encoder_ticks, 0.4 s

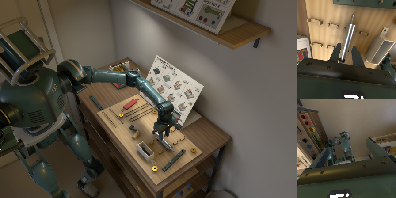R joints 129 70 -90 129 -55 109 -100, 281 -266 1114, -1 0 -100, -26 -97 0, 110. L joints 74 49 -73 72 -101 91 6, 548 358 875, -1 0 -100, -27 -96 0, 32. Torso joints 361. Base. Camera 990 -342 1854, -47 60 -65, 79 61 0
3513,2842,1023,3513,1420,3286,909,110,2893,2602,1212,2863,896,3087,2115,32,361,0,0,2048

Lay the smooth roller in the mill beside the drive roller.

3513,2842,1023,3513,1420,3286,909,110,2889,2601,1211,2863,894,3079,2114,32,361,0,0,2048
